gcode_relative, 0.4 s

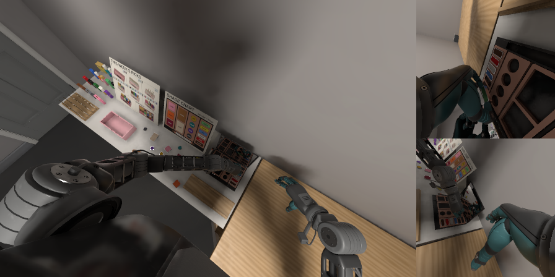R 379 -233 264, 0 1 -100, 70 71 1, 96, tips 15 -12 123, 21 106 124, 4 106 125, -13 107 122. L 432 -13 33, 61 1 -79, 8 99 8, 23, tips 17 -21 107, 17 -73 107, 6 -45 62, -10 -43 55. Base. Head 35 69. Camera 206 32 896, 30 21 -93, 57 -82 0

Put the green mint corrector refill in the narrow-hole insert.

T2 G91 G1 X17.0 Y-35.5 Z-8.0 A-0.4 B-1.8 C4.3 S7.9
